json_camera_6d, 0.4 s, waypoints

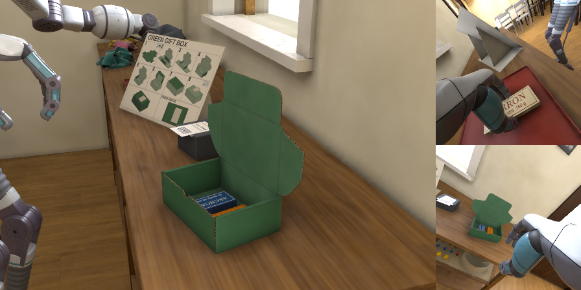R -313 -53 755, 24 88 41, 95 -30 9, 48, tips 22 24 153, 29 92 155, 5 92 154. L -293 -282 2031, 1 93 37, -32 -35 88, 49, tips 21 -21 153, 30 -90 155, 5 -90 154. Base. Camera 535, -1 -93 -38
{"right": {"position": [-0.313, -0.053, 0.755], "rotation": [-0.203, -0.373, 0.906, 0.950, -0.300, 0.089], "gripper": 0.048, "thumb": [0.022, 0.024, 0.153], "index": [0.029, 0.092, 0.155], "middle": [0.005, 0.092, 0.154]}, "left": {"position": [-0.293, -0.282, 2.031], "rotation": [-0.946, 0.126, -0.298, -0.324, -0.353, 0.878], "gripper": 0.049, "thumb": [0.021, -0.021, 0.153], "index": [0.030, -0.090, 0.155], "middle": [0.005, -0.090, 0.154]}, "base": [0.000, 0.000, 0.000]}

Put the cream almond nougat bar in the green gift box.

{"right": {"position": [-0.313, -0.054, 0.755], "rotation": [-0.203, -0.372, 0.906, 0.950, -0.301, 0.089], "gripper": 0.048, "thumb": [0.021, 0.024, 0.153], "index": [0.030, 0.092, 0.155], "middle": [0.005, 0.092, 0.154]}, "left": {"position": [-0.297, -0.347, 2.005], "rotation": [-0.942, 0.133, -0.309, -0.337, -0.347, 0.875], "gripper": 0.034, "thumb": [0.023, -0.043, 0.149], "index": [0.029, -0.077, 0.152], "middle": [0.006, -0.082, 0.153]}, "base": [0.000, 0.000, 0.000]}
